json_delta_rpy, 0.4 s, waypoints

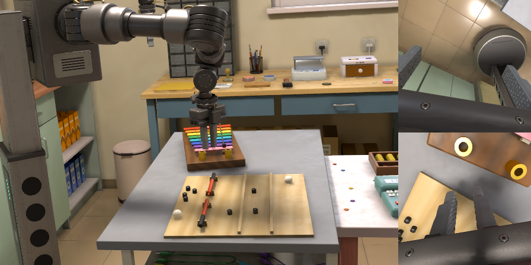R 394 -363 898, 0 0 -100, 98 21 0, 23. L 498 308 1156, 0 0 -100, -34 -94 0, 110. Base. Camera -385 -1871 1413, 43 86 -27, 89 -46 -7

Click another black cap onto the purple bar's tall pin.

{"right": {"position": {"x": -130.6, "y": -102.6, "z": -35.7}, "rotation": {"roll": -0.3, "pitch": 0.1, "yaw": -5.5}}, "left": {"position": {"x": 0.0, "y": 0.1, "z": -0.1}}}
